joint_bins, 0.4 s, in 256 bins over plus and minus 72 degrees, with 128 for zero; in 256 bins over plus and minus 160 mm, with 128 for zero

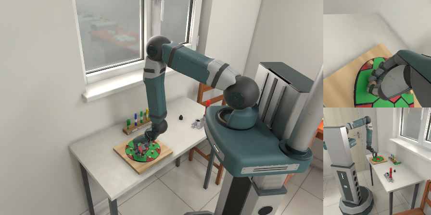R joints 39 69 120 -41 4, 389 -243 40, -4 8 -100, 74 -67 -8, 4, tips 16 35 125, 24 55 126, 7 54 126. Torso joints 791. Base. Camera 418 620 859, -13 -84 -52, -99 12 4

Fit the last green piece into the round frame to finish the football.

127 129 127 128 129 0 128 128 128 128 128 128 128 128 128 128 128 128 128
